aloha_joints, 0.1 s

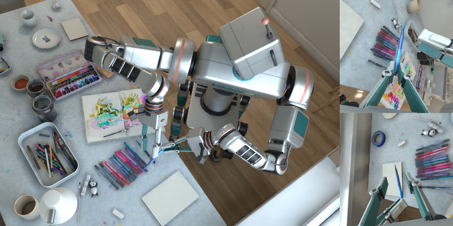R joints -21 115 85 124 -116 100 64, 615 -308 249, 55 11 -83, -45 -80 -40, 48. L joints 102 -7 -52 95 -143 94 40, 568 -245 195, 11 -77 -62, -35 -62 70, 9. Torso joints 97. Camera 1059 -284 1318, -50 2 -86, -19 97 13
[1.777, -0.116, -0.908, 1.658, -2.494, 1.637, 0.705, 0.06, -0.367, 1.999, 1.489, 2.159, -2.024, 1.745, 1.113, 0.33, 0.097]

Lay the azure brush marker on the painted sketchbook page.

[1.777, -0.116, -0.908, 1.658, -2.494, 1.637, 0.705, 0.00, -0.371, 1.998, 1.489, 2.161, -2.023, 1.739, 1.115, 0.33, 0.097]
